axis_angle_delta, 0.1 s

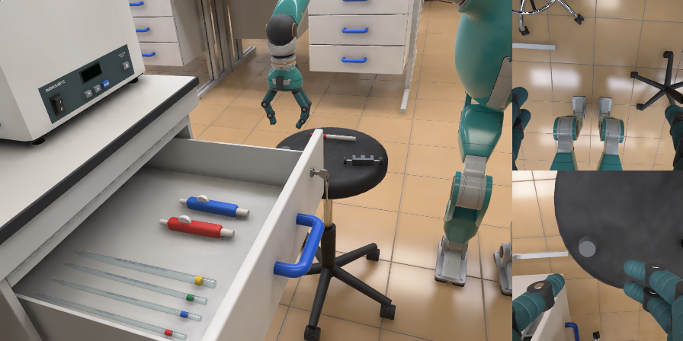R 291 -592 679, 1 1 -100, 1 100 1, 57, tips 0 -41 146, 12 33 147, -12 33 147. L 439 -22 807, 0 0 -100, 0 -100 0, 126, tips 0 75 145, 12 -74 147, -12 -74 147. Camera 1242 -269 1170, -77 -35 -54, -36 93 -9

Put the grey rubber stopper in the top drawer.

right position: -1.1 -0.9 -3.7; rotation: -0.95 -0.30 -0.05 0.2; gripper: 5.1; thumb: 0.0 0.1 0.0; index: 0.0 -0.3 0.0; middle: 0.0 -0.3 0.0
left position: 0.0 0.0 0.0
